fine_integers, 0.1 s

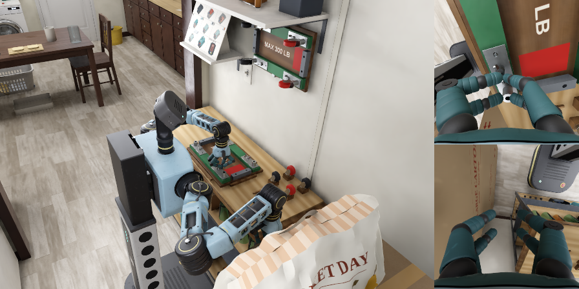R 232 -450 162, 1 0 -100, -16 99 0, 33, tips 19 -25 131, 19 25 131, -19 25 131, -19 -25 131. L 368 93 78, 1 0 -100, 96 -27 1, 0, tips 2 1 133, 19 -13 106, -19 -13 105, -19 13 106. Base. Camera -330 -1045 1129, 42 71 -57, 86 -51 1
23220,-45019,16166,-2466,31264,0,3350,1886,-2466,13098,1857,2504,13118,-1857,2531,13110,-1857,-2529,13074,36811,9297,7843,25014,18972,109,0,189,83,13262,1857,-1285,10577,-1857,-1253,10547,-1857,1255,10587,0,0,0

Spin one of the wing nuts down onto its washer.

23171,-45082,16148,-2464,31254,2,3349,1886,-2522,13091,1857,2550,13112,-1857,2539,13104,-1857,-2539,13068,34364,9880,7806,25004,18950,83,0,115,-129,13189,1857,-1324,10599,-1857,-1286,10534,-1857,1223,10568,8,-8,2
